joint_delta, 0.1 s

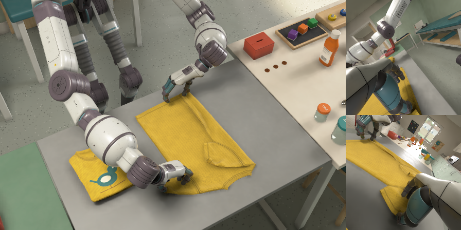R joints 92 16 -46 37 84 -82 -83, 924 -145 22, 1 2 -100, 0 100 2, 53, tips 21 24 153, 30 95 154, 6 98 154. L joints 46 33 -21 111 84 -84 -55, 570 97 38, -2 -25 -97, 5 97 -25, 70, tips 22 -13 153, 30 -103 155, 6 -104 155. Torso joints 419. Base. Camera 1600 -558 1432, -53 33 -78, 53 85 -1

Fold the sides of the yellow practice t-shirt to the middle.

R500498501498501501499458t503529493i500481497m500487498 L498503503502503500499501t500501500i500500500m500500500 B500500500
